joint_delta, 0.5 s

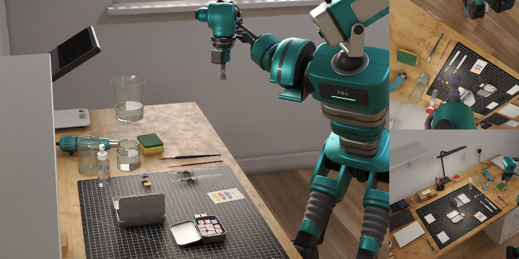R joints 76 119 -21 126 -57 99 -158, 232 -324 277, 0 0 -100, 0 100 0, 40. Torso joints 336. Camera 1736 526 823, -78 -49 -38, -53 85 0

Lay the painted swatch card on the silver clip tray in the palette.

R614401470508464589566500 T459
